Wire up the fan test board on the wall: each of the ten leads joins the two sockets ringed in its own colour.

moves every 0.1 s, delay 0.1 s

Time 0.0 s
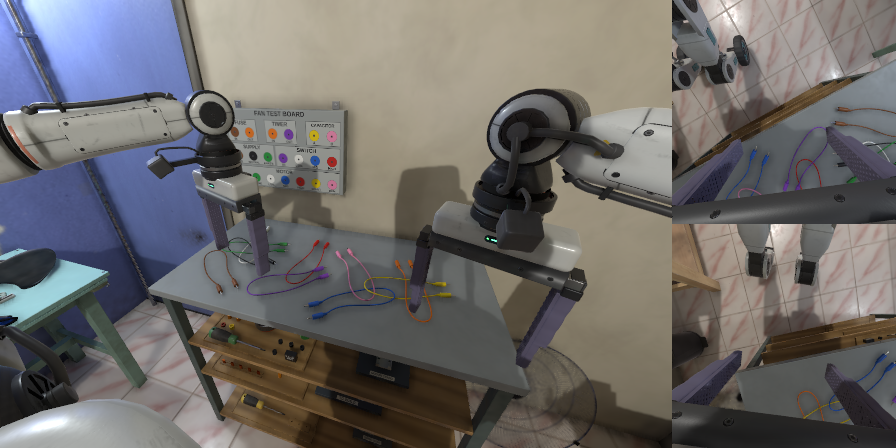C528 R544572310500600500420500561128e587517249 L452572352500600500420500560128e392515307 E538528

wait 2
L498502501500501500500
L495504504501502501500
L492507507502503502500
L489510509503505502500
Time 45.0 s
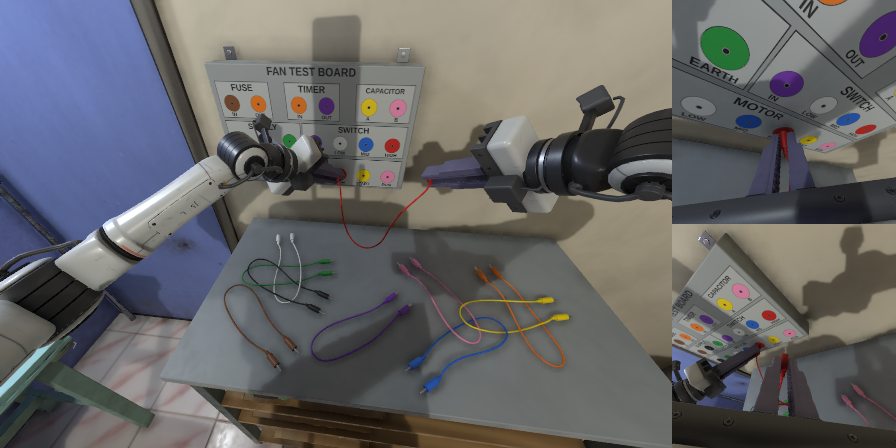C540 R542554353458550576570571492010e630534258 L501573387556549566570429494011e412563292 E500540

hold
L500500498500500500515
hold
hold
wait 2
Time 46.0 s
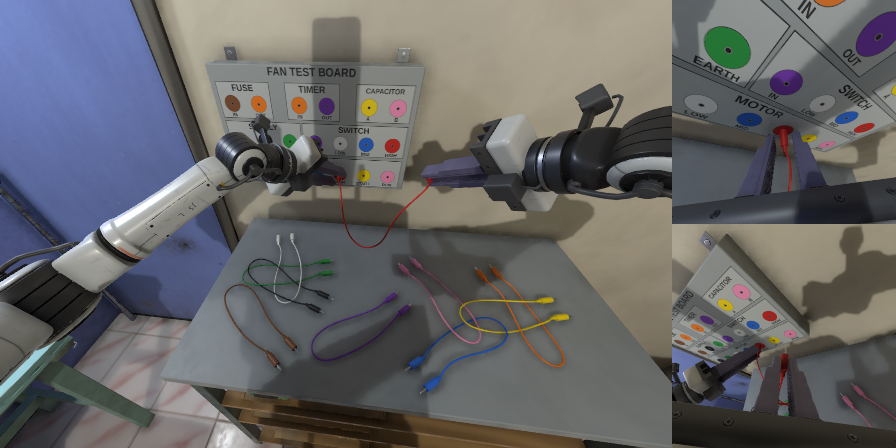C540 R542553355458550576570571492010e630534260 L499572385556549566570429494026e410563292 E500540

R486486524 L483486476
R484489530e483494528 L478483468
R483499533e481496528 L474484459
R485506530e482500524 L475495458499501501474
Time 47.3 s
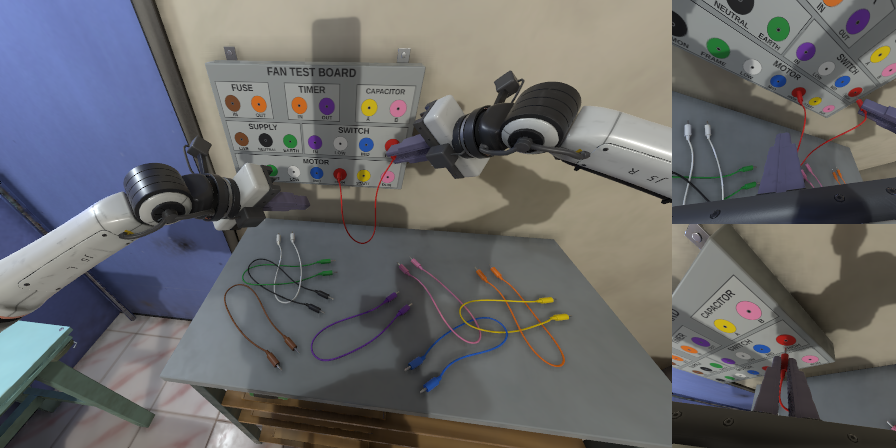C540 R530554377458550576570571492010e616533279 L483574360557550565570429493000e387565274 E500540

hold
R501498503501499500500
R502497506502498499500
R501498507
R500500507
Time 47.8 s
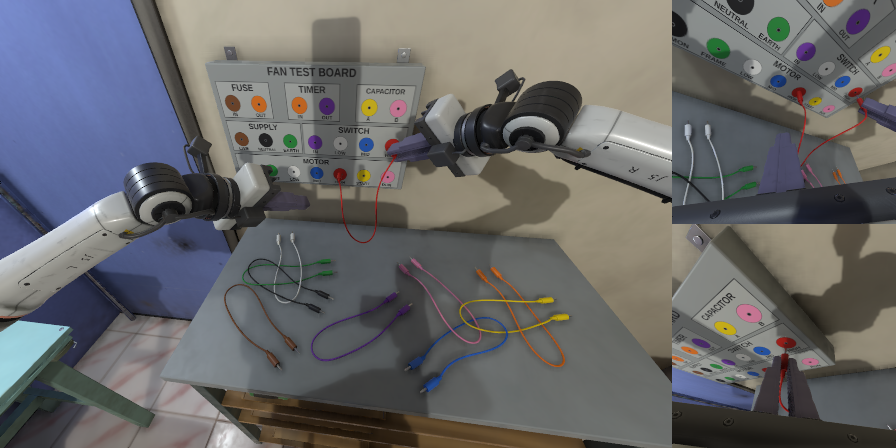C540 R531553379457549576571570495010e616533280 L483574360557550565570429493000e387565274 E500540

R501500508
R501500509
R501500510
R502500512501501500500
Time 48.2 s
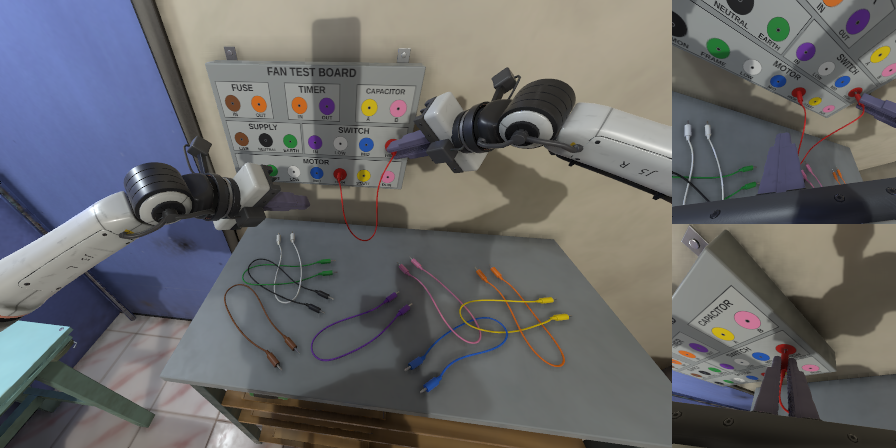C540 R531554382457549575571570495010e614533282 L483574360557550565570429493000e387565275 E500540

R502500513
R502499514
R503499514502502500500
R502499510
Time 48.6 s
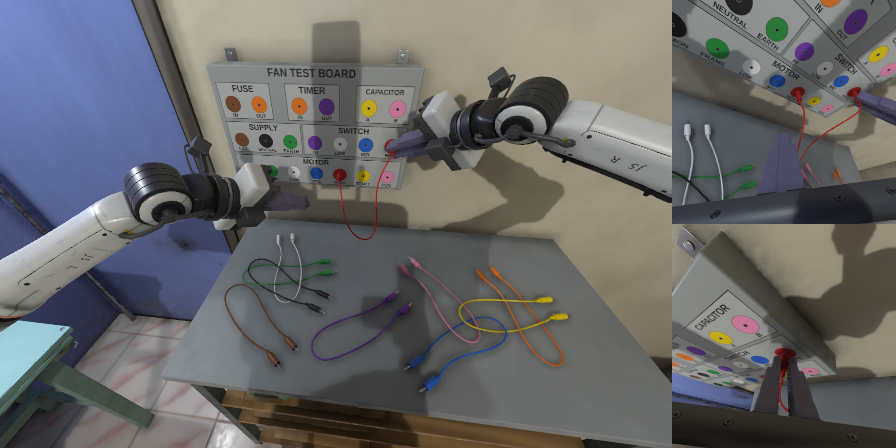C540 R531554384457550575571570494010e613533283 L483573360557550565570429493000e387565275 E500540

R501499504502501500500
R501499498
R500499497501500500500
hold
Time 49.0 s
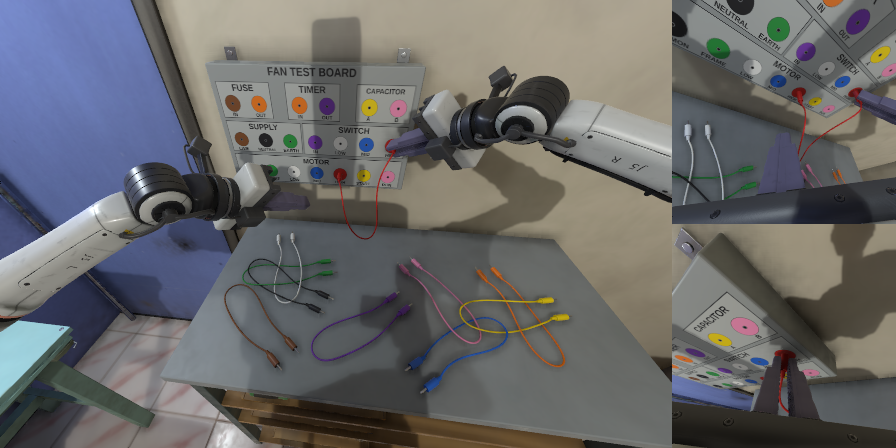C540 R531554383457549576571570494010e614534281 L483574360557550565570429493000e387565274 E500540

hold
hold
R500499498500500500515
hold
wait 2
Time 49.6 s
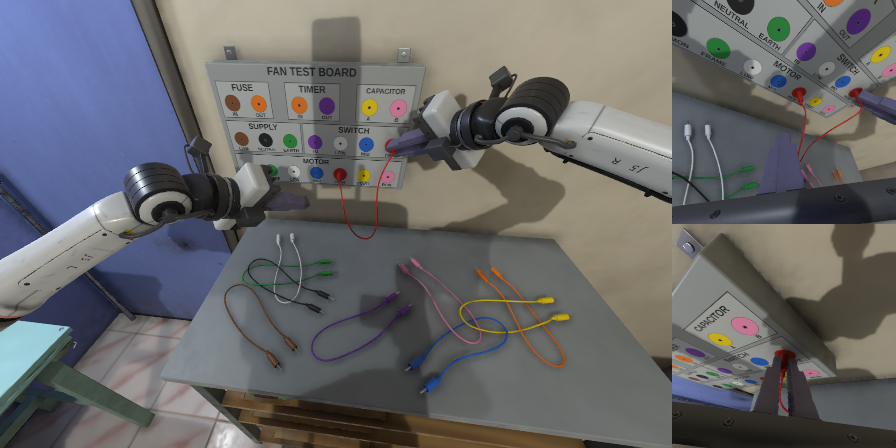C540 R531554384457549576571570494016e614534282 L483574360557550565570429493000e387565274 E500540

hold
R500501499
R502499496 L500501499501502500531
R505495491 L500503497502505501500
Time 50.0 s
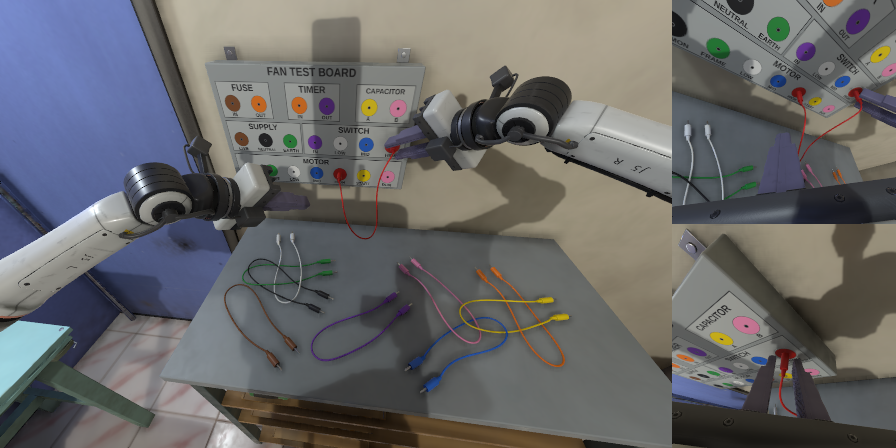C540 R531553382457549576571570494025e614534281 L483574360558550565570429492000e387565274 E500540

R508490483 L500505495504509502500
R511486475 L501508493506514503500
R514482465499500501500e520491475 L501512490508519505500
R515481455 L501515488510523506500
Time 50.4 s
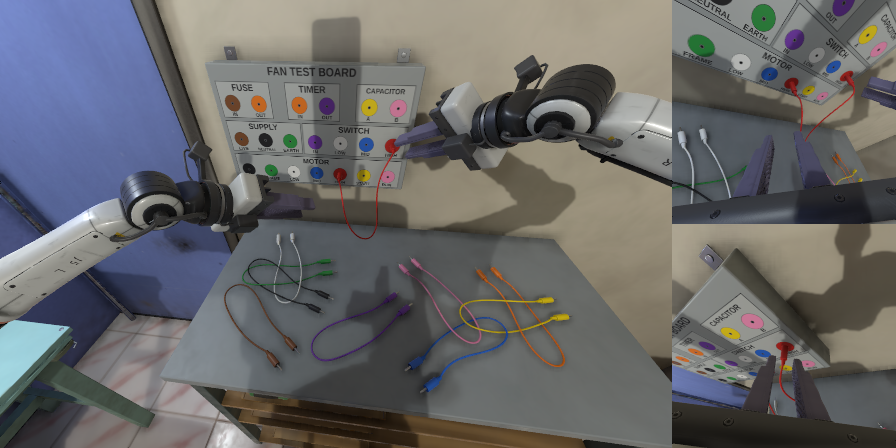C540 R536547372457549576570571494025e621531273 L483577356568548556570435471031e383564270 E500540

R509488454493502504523 L501515486511526506500
R499500461483507509500 L500516485512527506500
R491512471476510512500 L499517484513528506500
R485518480473510513500 L500518484513528506500
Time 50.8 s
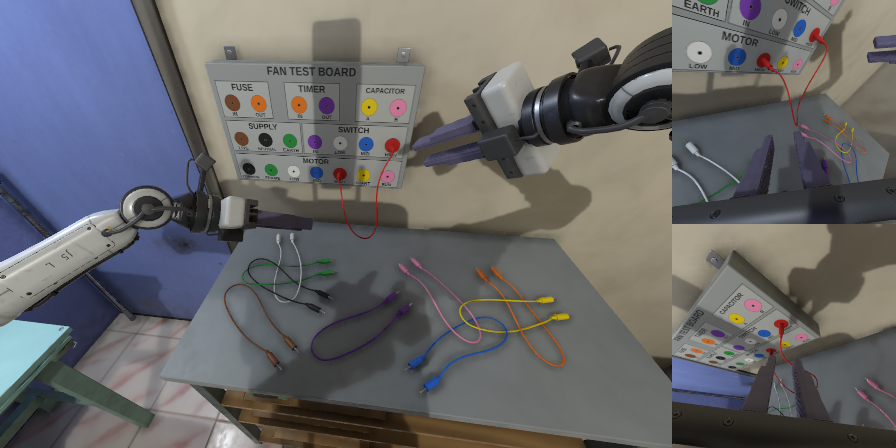C540 R537546354457559568560575473029e625529268 L483585350582547534556449435031e383566269 E500540

R483521485472511514500 L500518484512528506500
R481521486473511514500e488497516 L499518484512528506500
R481520486473511514500e489498514 L498518483513528507500
R482519486473511514500e491502512 L497518484513527507500
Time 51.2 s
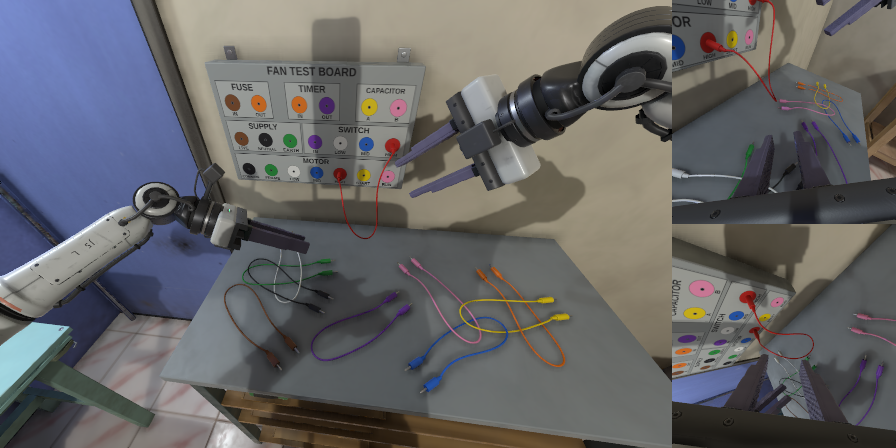C540 R529555348453574547537566434048e620528275 L483593343586551507527468409031e389570273 E500540

R482520486473511514500e491504511 L496519484512527507500
R481519486473511514500e492507510 L496520484512528507500
R481517485474511514500 L496519485512527507500
R481516486474511514500 L495518486512526506500
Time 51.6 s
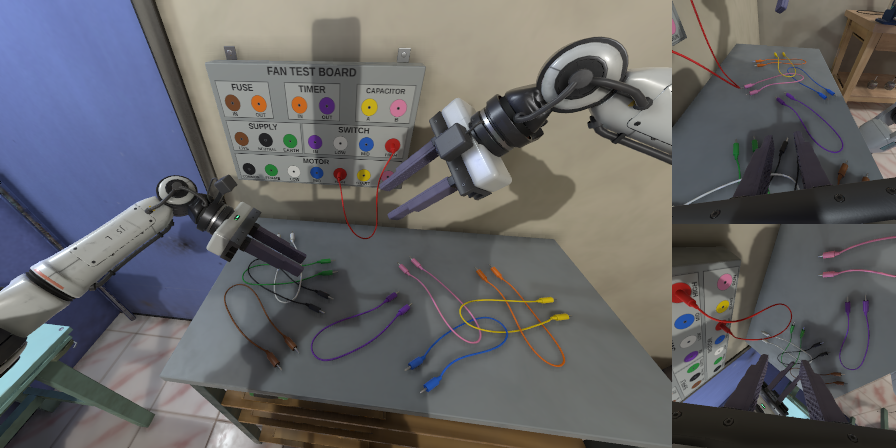C540 R521563341442578524511537408048e616531279 L481601336578560483489487402031e396569280 E500540

R482515487476510513500 L495518487511524506500
R485513490479509511500 L495515490509521505500
R489510492484507508500 L496511492507516504500
R492506494489504506500 L497508495505511503500
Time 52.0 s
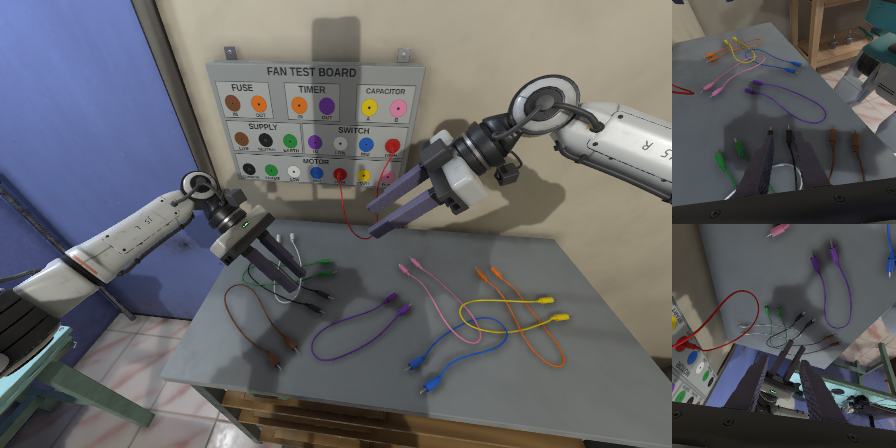C540 R514569337432573508494506400048e614536281 L479608331566569469459498409031e401567285 E500540

R495503496494502504500 L499504497503506502500
hold
R500501500
R500501500500500500500 L500500500500500500500
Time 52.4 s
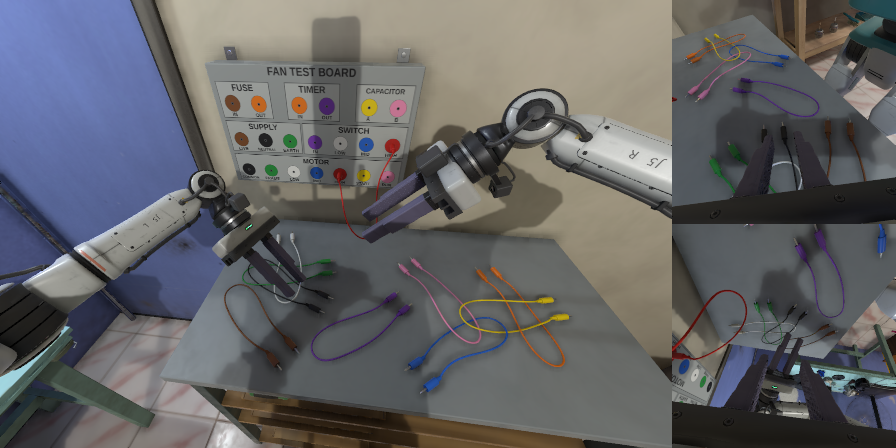C540 R513570336429570506492500400048e614537281 L479609330563571467454500411031e402567286 E500540

hold
L502504499
L507510496
L513518493500499500500
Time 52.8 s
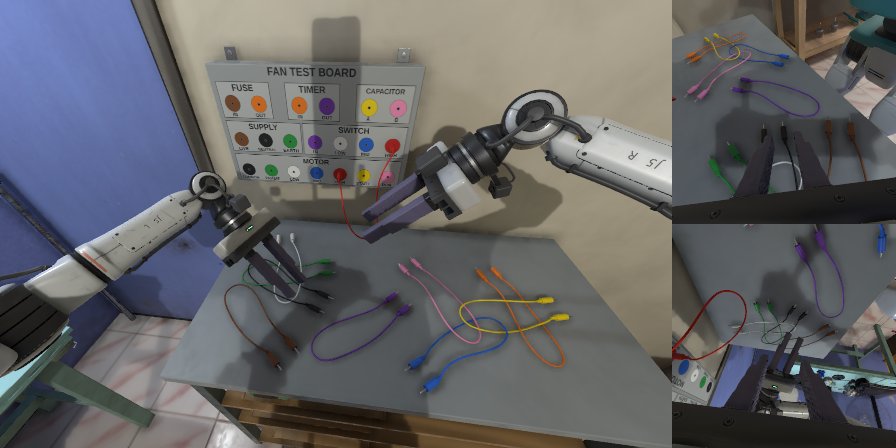C540 R513570336429570506492500400048e614537281 L479610330563571467454500411031e402567286 E500540

L517523492
L516523492
L513519493
L508512496
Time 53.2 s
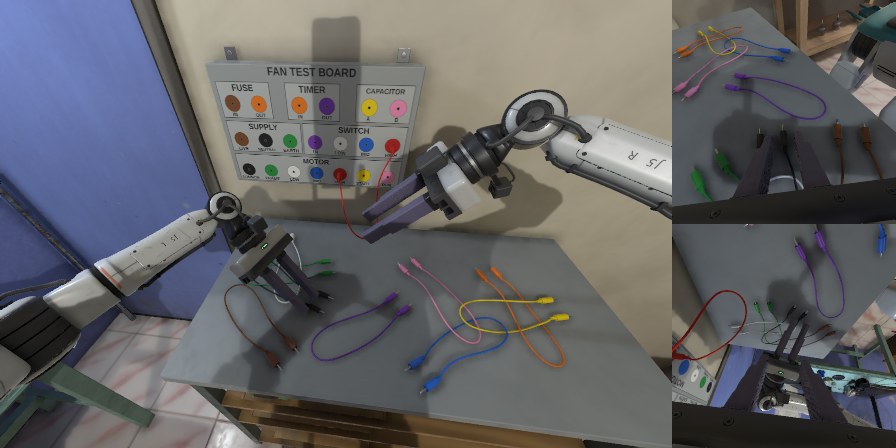C540 R513570336429570506492500400048e614537281 L487621326563571468454500411031e405573284 E500540

L503505498
hold
hold
L500501500500499500469
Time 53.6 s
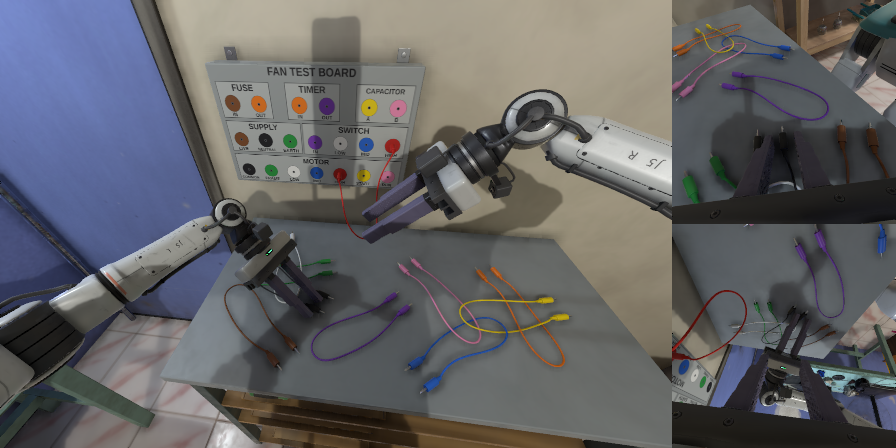C540 R513570336429570506492500400048e614537281 L488622326563571468455500411031e405574284 E500540

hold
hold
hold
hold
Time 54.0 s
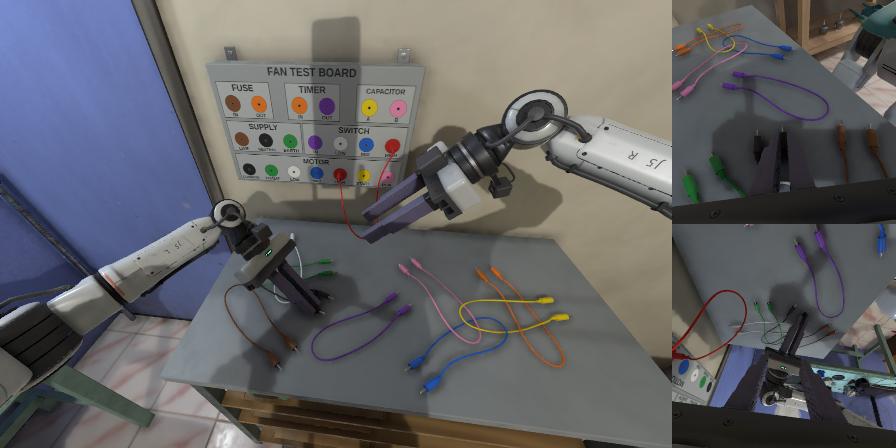C540 R513570336429570506492500400048e614537281 L487622326563571468455500411011e405574284 E500540

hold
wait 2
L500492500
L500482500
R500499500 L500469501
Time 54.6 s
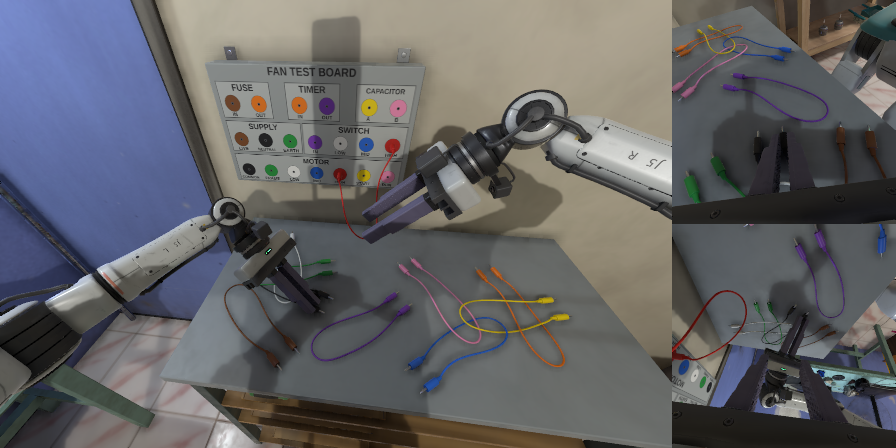C540 R513570336429570506492500400048e614537281 L487619326563571468455500411011e405573284 E500540

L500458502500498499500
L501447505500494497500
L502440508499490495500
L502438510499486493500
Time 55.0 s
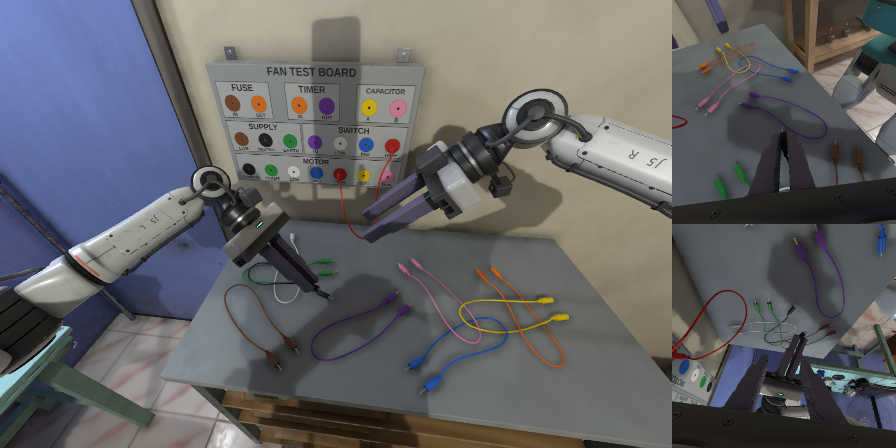C540 R513570336429570506492500400048e614537281 L488599327567569473461501408011e401567285 E500540

L501438512499483492500
L501438512499483492500
L501439512499483492500
L501439513500482492500
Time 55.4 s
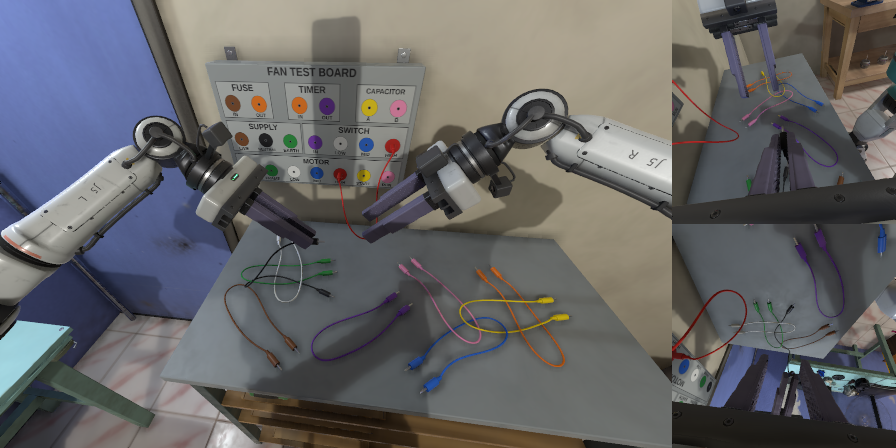C540 R513570336429570506492500400048e614537281 L488572333579561491486503401011e394561283 E500540

L500439514500482491500
L500439514499483491500
L500439514499483492500
L499443512500484493500
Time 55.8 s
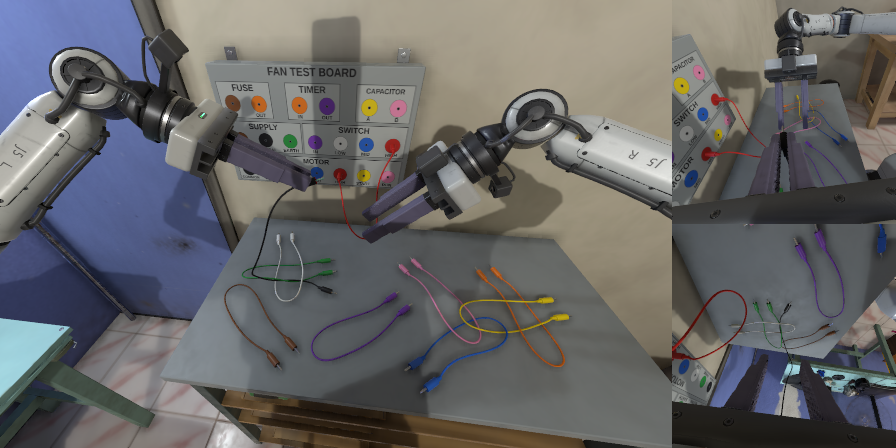C540 R513570336429570506492500400048e614537281 L488541339586549515517502401011e390551283 E500540

L499449510500486494500
L499459508500490495500
L500467505500494497500
L500474503500496498500
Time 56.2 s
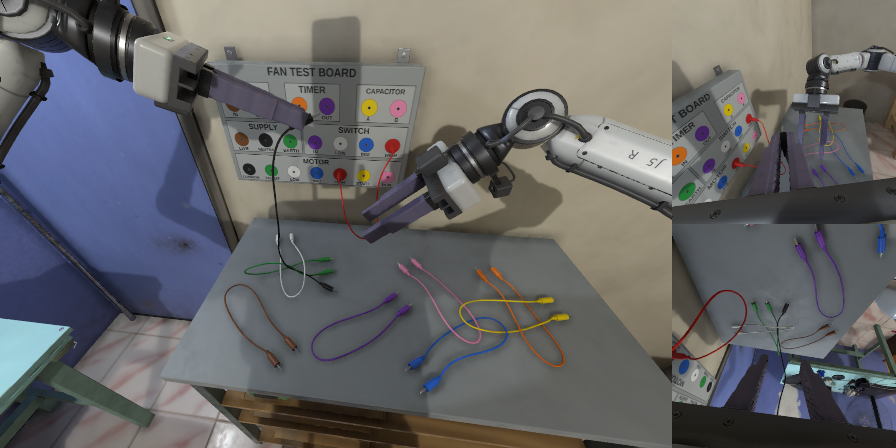C540 R513570336429570506492500400048e614537281 L488524342585544528531500405011e389544284 E500540

L500479501
L500481501500499499500
L500481501
L500481500
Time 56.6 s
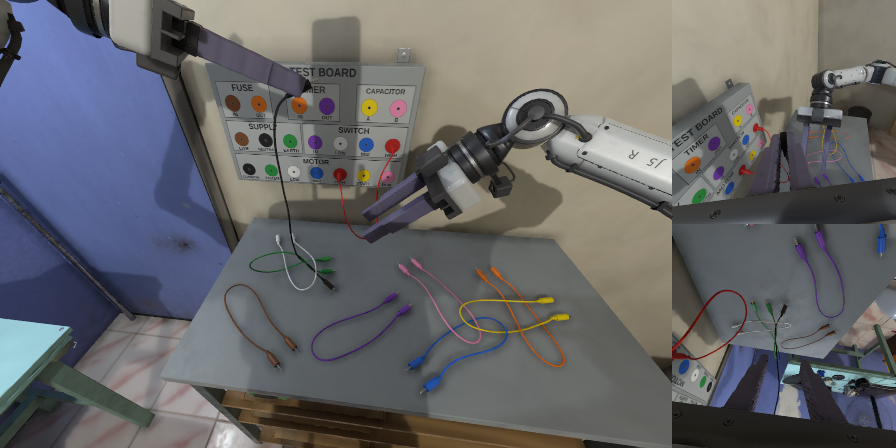C540 R513570336429570506492500400048e614537281 L488513343585542531534500406011e392538286 E500540

L500480500500499500500
L500475500
L500468500
L500457501
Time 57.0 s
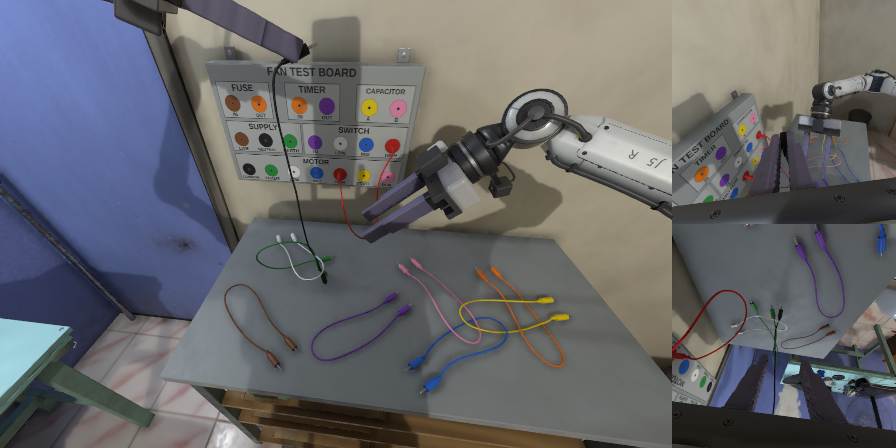C540 R513570336429570506492500400048e614537281 L488502343585542531535500406011e395530288 E500540

L500449500
L500449500
L500455500
L500467500
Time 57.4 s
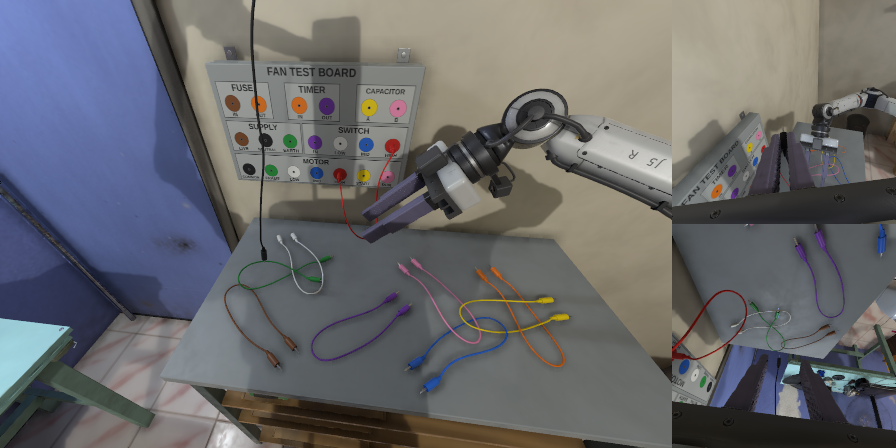C540 R513570336429570506492500400048e614537281 L487480343585543531535499406011e404514290 E500540

L500478500
L500488501
hold
hold
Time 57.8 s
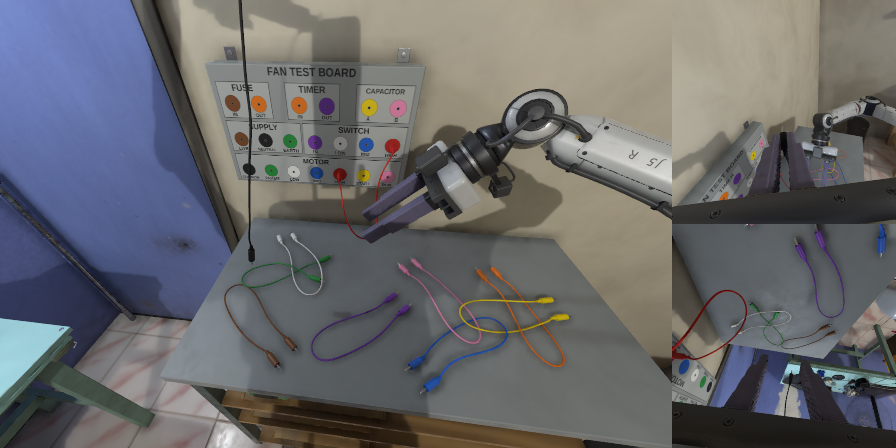C540 R513570336429570506492500400048e614537281 L487474343585542532535500406011e407509290 E500540

hold
hold
hold
hold
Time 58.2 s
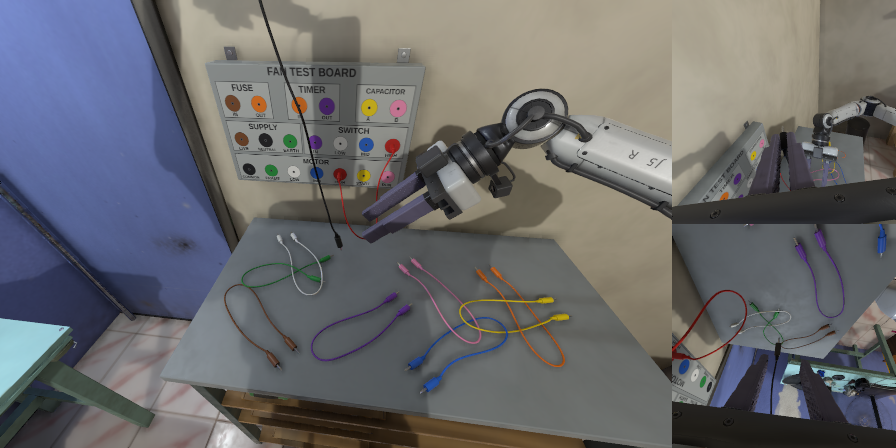C540 R513570336429570506492500400048e614537281 L488474343585542532535500406011e407509290 E500540

hold
hold
hold
hold
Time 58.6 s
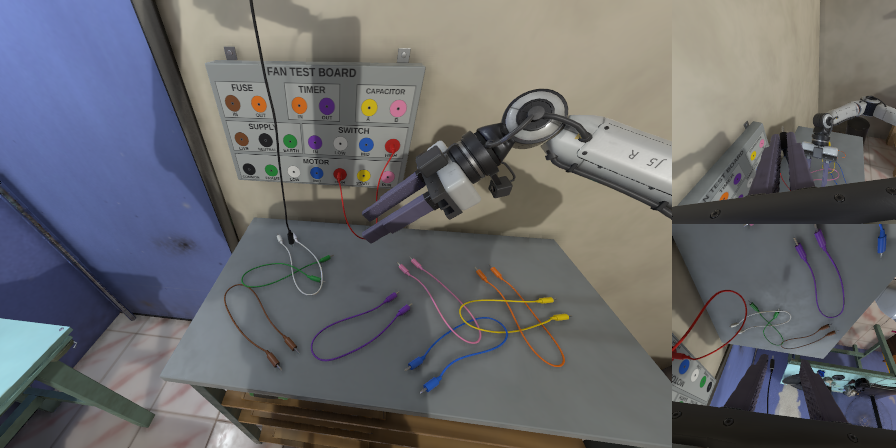C540 R513570336429570506492500400048e614537281 L488474343585542532535500406011e407509290 E500540

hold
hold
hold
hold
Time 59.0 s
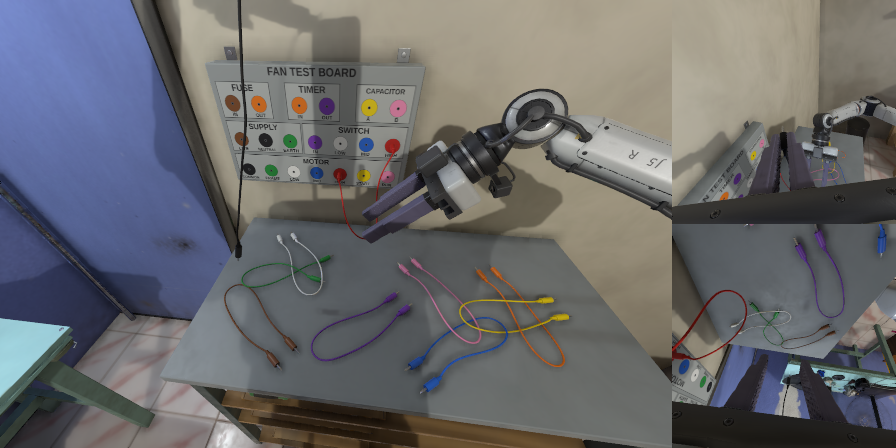C540 R513570336429570506492500400048e614537281 L487474343585542532535500406011e407509290 E500540

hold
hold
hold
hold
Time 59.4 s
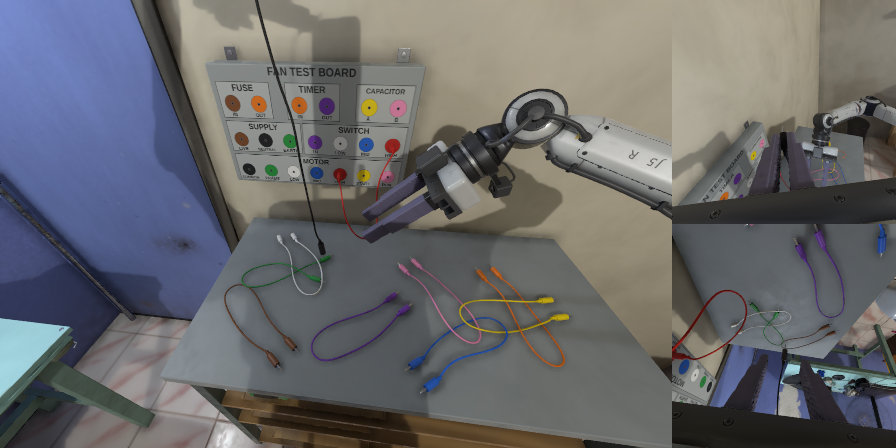C540 R513570336429570506492500400048e614537281 L487474343585542532535500406011e407509290 E500540

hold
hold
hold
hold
